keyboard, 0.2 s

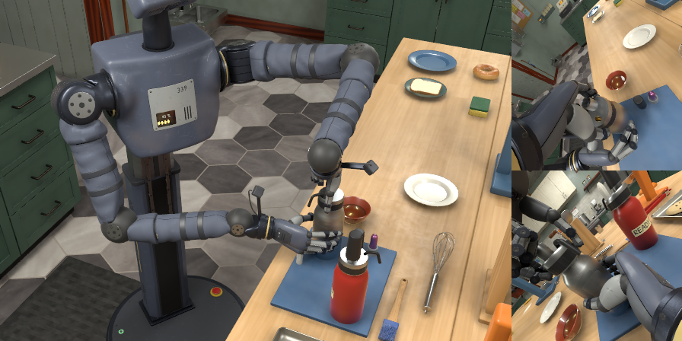R 186 1004 1135, 84 17 51, 52 0 -85, 71, tips 15 7 125, 21 93 127, 4 92 125, -12 91 121, -28 92 108. L 190 915 1138, 0 100 1, -23 1 -97, 63, tips 15 -6 124, 24 -86 125, 6 -84 125, -10 -43 56, -22 -42 51. Base. Camera 1106, 0 59 81, 100 -1 0

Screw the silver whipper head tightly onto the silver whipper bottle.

R> x15 L> z15 thumb 0 4 0 index 0 -4 0 middle 0 -7 0 ring 0 2 6 little 0 1 4
